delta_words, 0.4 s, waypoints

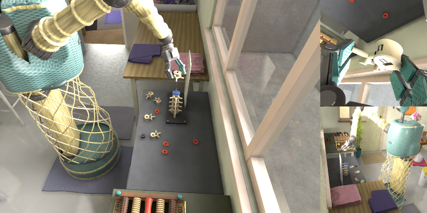R 98 734 962, 31 76 -57, 88 0 48, 73. Base. Camera 1171, 0 72 69, 100 0 0

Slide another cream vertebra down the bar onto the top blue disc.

R right 10 up 13 away 56 ccw 6 close 6 B500500500
